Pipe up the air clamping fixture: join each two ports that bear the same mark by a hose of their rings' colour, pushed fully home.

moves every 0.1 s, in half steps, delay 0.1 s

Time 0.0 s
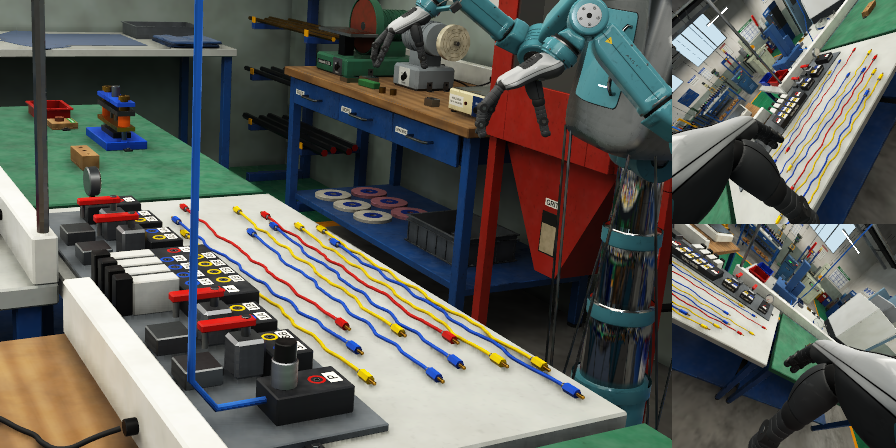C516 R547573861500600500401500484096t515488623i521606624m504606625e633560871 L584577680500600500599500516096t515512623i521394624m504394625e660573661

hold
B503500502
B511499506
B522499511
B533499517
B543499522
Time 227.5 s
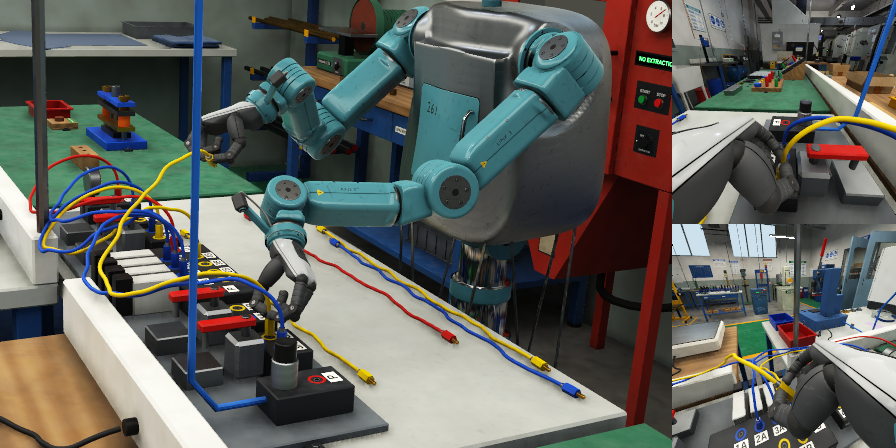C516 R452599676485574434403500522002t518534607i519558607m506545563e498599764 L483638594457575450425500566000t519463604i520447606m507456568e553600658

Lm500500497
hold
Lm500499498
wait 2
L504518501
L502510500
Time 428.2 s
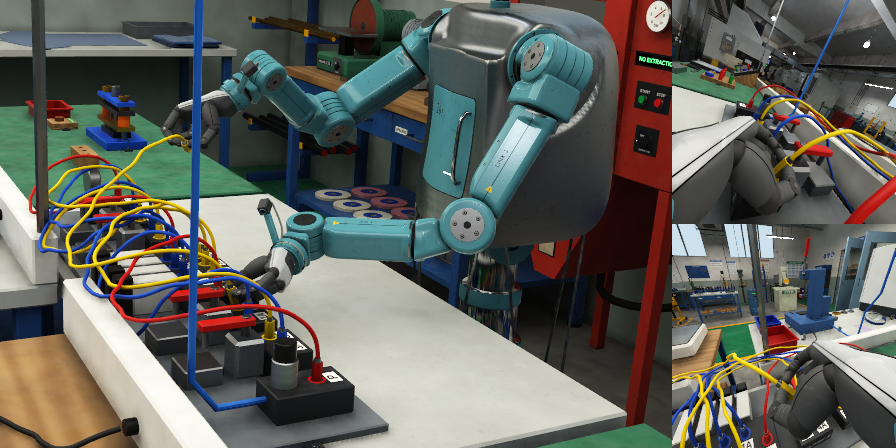C516 R438599702485574435403500523002t519535606i520558607m507545563e505596785 L467639622418537456455505589003t519466607i519443607m507455563e564615656

L514504501510500501500
L510504501
L506504500t500496499i501504499
Lm500500501
hold
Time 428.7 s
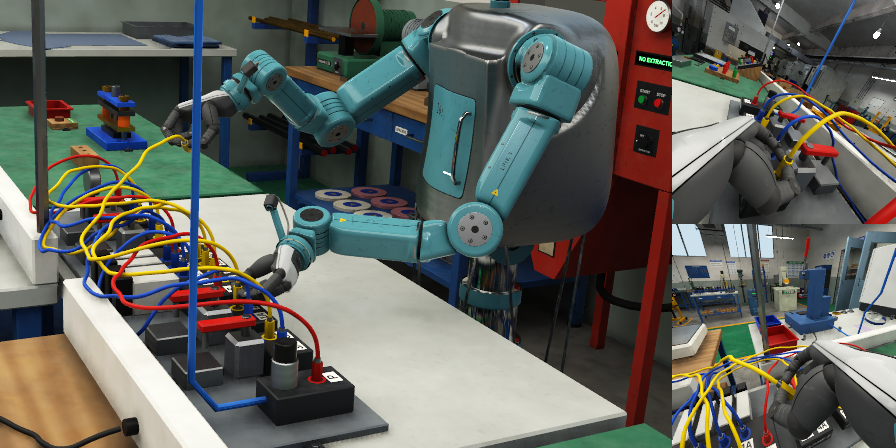C516 R438599702485574435403500523002t519535606i520558607m507545563e505596785 L469639623418539459455500589003t519466606i519442608m507455563e567616656

Li500504498
hold
hold
Lt500494497i501505497m500501501
L500506500t500489494i502510494m500501502
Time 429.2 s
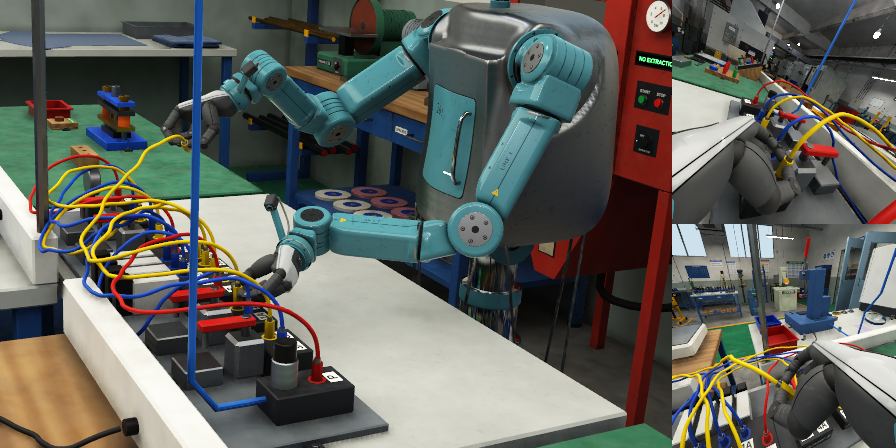C516 R438599702485574435403500523002t519535606i520558607m507545563e505596785 L469639622418539459455500589003t519466607i518442608m507455563e567617656

L500510500t501483490i503515490
L500512502t501482490i503516490m500499500
L501516502i503516490m500499498
Rt501509496i500491496 L501518502
L501520502
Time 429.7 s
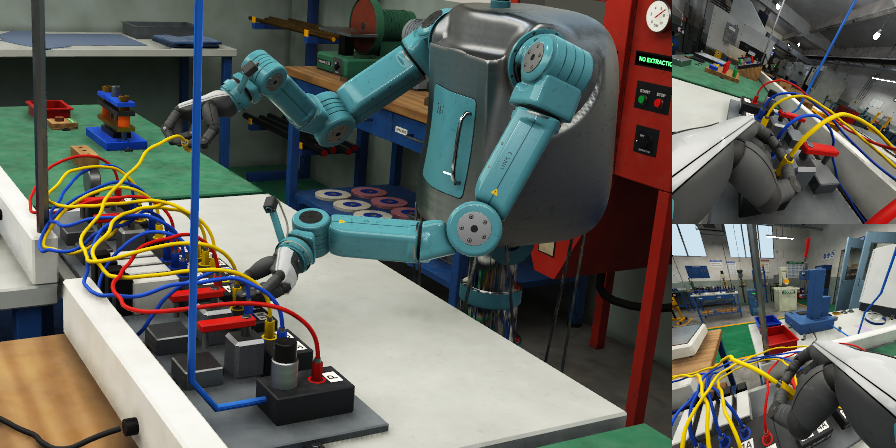C516 R438599702485574435403500523002t519535606i520558607m507545563e505596785 L469640622418539458455500589001t520465606i520442607m507455564e567616656

L501516502
hold
L501514502
hold
hold
L502506500t500491495i501509495
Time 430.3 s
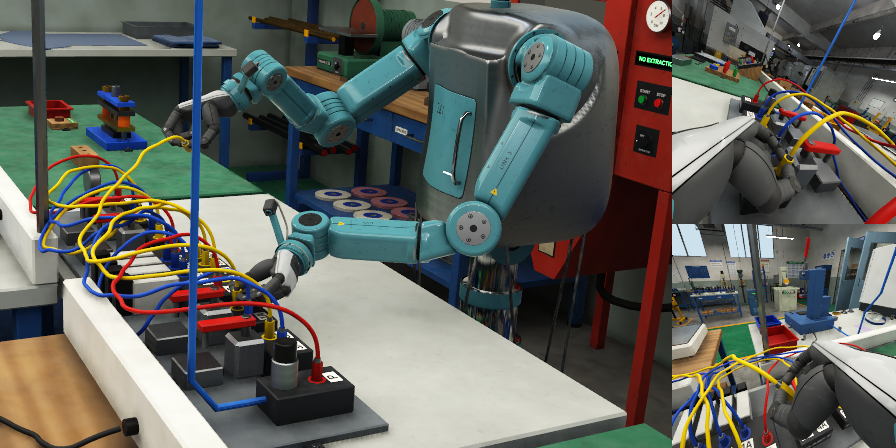C516 R438599702485574435403500523002t519534606i519558607m507545563e505596785 L469641622418539458455500589001t520465606i519442608m507455563e567616656

L500500500503498497500t500500499i500501500
L500494500509490490500t500501500i500499500
L498488500515482481500t500502500i500498500
L498484500518478476500t500502501i500498500
L498484500519476474500t500503501i500498499
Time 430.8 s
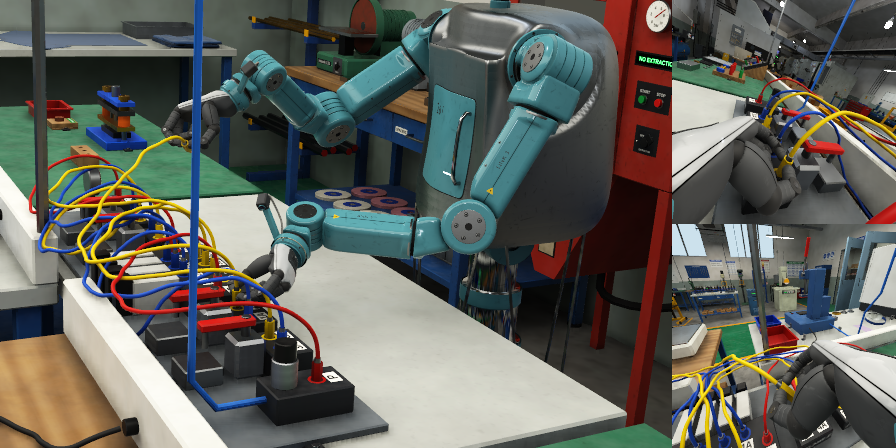C516 R438599702485574435403500523002t519534606i519558607m507545563e505596785 L469641622422545456451499587003t520466606i519441608m507455563e563615658

L498486500519476474500t500504500i500497499
L498486500519476474500
L498486500521476474500t499501499i499497500m500501504e437452503
L498488500519478474500m500502507e440446493
L498492500513486483500t499499500m500502508e461462492
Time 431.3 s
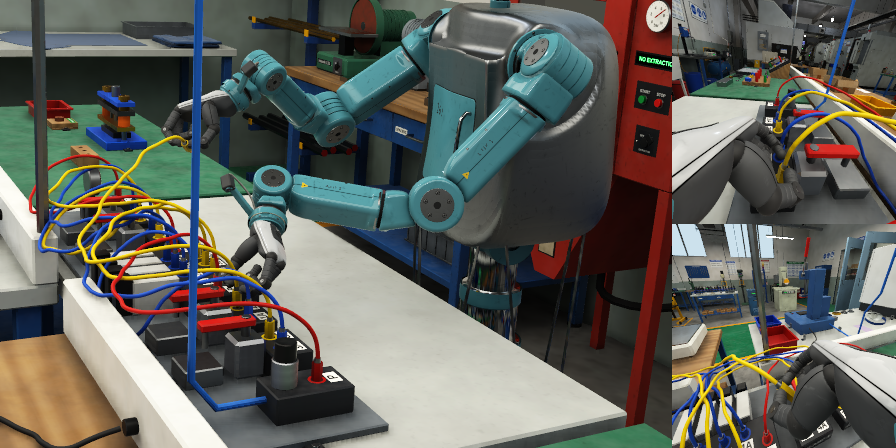C516 R438599702484574435403500523002t519534606i519558607m507545563e505596785 L469638622448571452432498573010t519471606i519437607m507455564e549606663

Lt499500500m500500506
L500500500t499500500i499500500m500499504
hold
hold
Lm499500501
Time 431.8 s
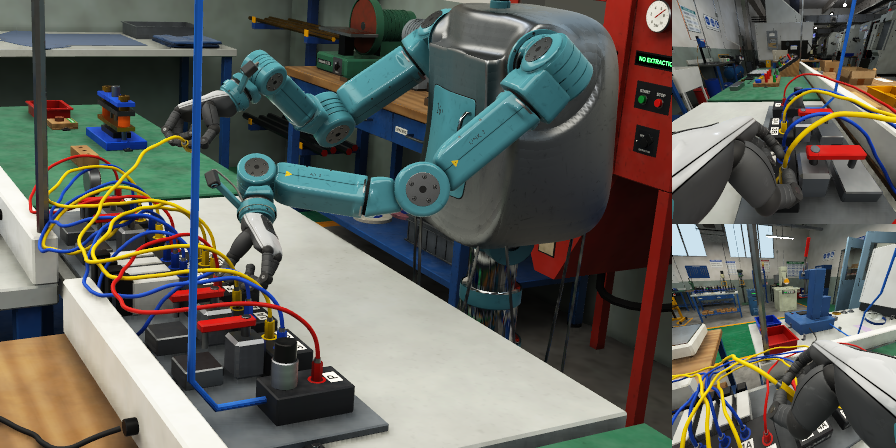C516 R438599702485574435403500523002t519534606i519558607m507545563e505596785 L469637622456577454427500569010t518470606i518436607m507456573e544601662

hold
Lt500495500i501504500m500500501
L498498500
Li501504500
Li500504500
L500502500t500499500i500504500
Lt500499500i500504500
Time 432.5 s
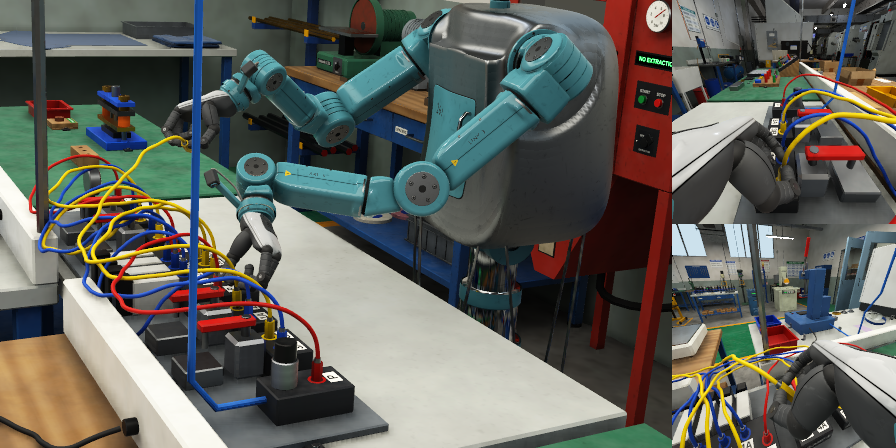C516 R438599702485574435403500523002t519534606i519558607m507545563e504596785 L469636622456577454427500569002t518466606i519440607m506456574e543601662

Lt500498500i501504500
Lt500497500i501504500
Lt500497500i500504500
L501500502t500497500i499500500
L503502503t500496500
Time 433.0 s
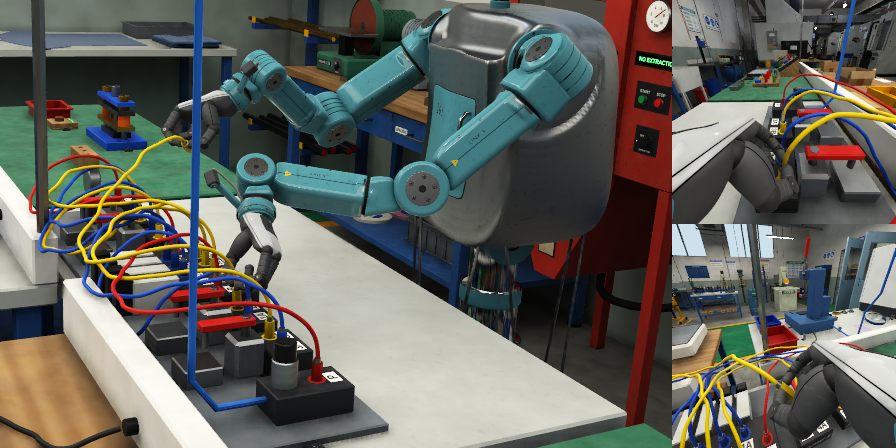C516 R438599702485574435403500523002t519534606i519558607m507545563e504596785 L469637622456577454427500569000t518464607i519445608m507456574e543601662

L503506503t500495499
L504512501t500500499i500502499
L502518500t501491494i503511494m500500498
L502524500t502481487i505520487m500500497
L500524500t502475482i504524481m500500497
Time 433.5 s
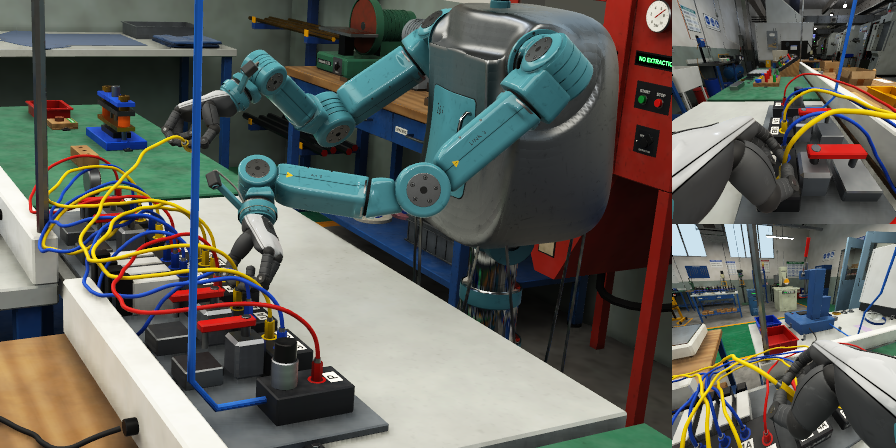C516 R438599702485574435403500523002t519534606i519558607m507545563e504596785 L470637622456577453427500569000t519463606i520443608m507456574e544602662

L502526499m500500497e499498496
L504532501i504523483m500500497e501500496
L503532503t502477485m500500497
L503532505m500500497
L503526503m500500497
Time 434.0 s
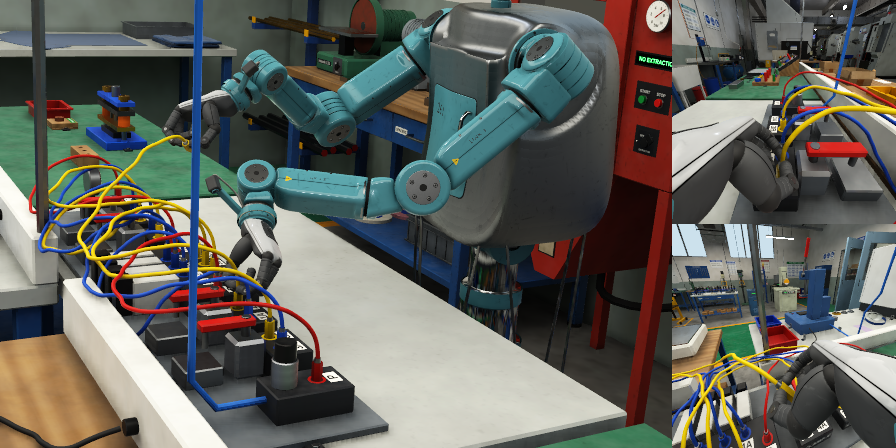C516 R438599702484574435403500523002t519534606i519558607m507545563e505596785 L469639622455576453427500569000t519461604i520445606m507456569e543601661

Lm500500497
Lm500500497
Lm500500497
Lm500499498
Lm500499498
L503518503
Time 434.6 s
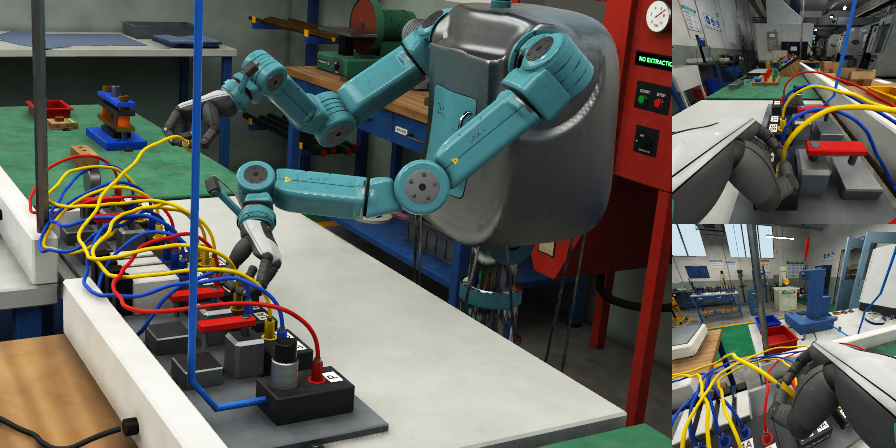C516 R438599703484574435403500523002t519534606i519558607m507545563e505596785 L469639622455576453427500569000t519461604i520445606m507455563e543601661

L502510500
L500504500
L500498498
L500498498
L500498498t502478485i504522484
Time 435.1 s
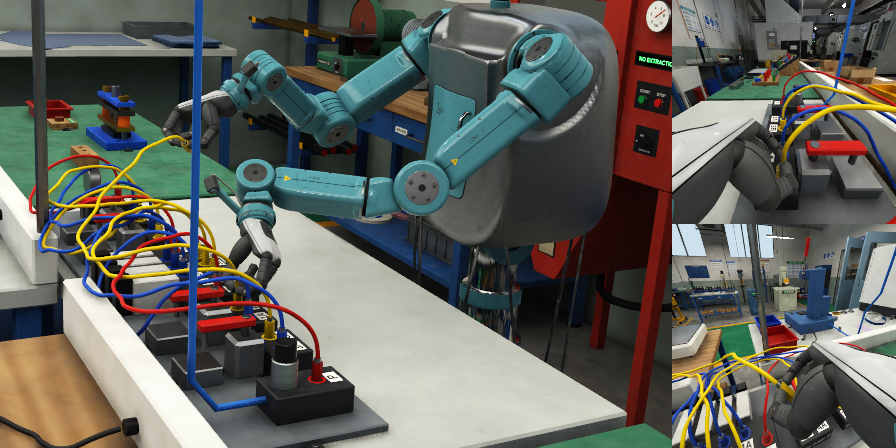C516 R438599702485574435403500523002t519534606i519558607m507545563e505596785 L469639622456577454427500569000t519461605i519445607m507455562e543601661

Lt502482489i504519488m500499499
Lt501485492i503516491m500499498
Lt500489494i502512493
Lt500489494i502512493m500501500
Lt501486492i503514491
Lt500488493i501512492m500501502
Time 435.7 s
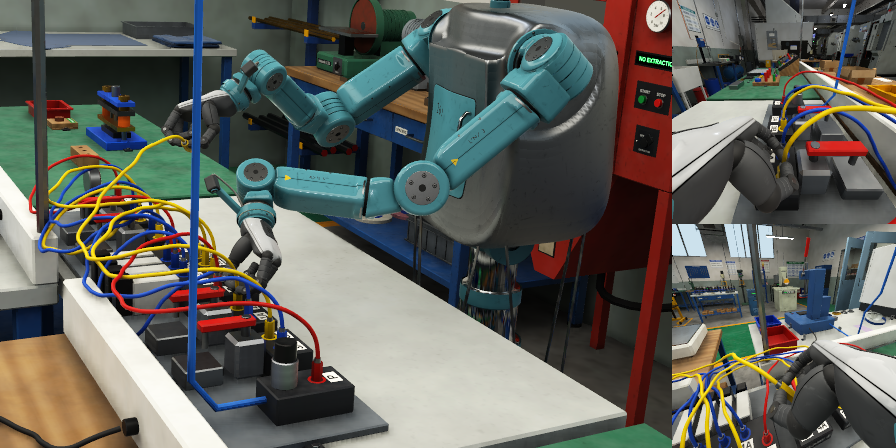C516 R438599702485574435403500523002t519534606i519558607m507545563e505596785 L469639622456577453427500569000t519462606i520445608m507455561e543601661

Lt499498498i500504496m500501506
Lt498509502i498491500m500501508
Lt498511501i497487500m500503509
Lt498513502i497486501m500501507
Lt499508501i498493500m500500505
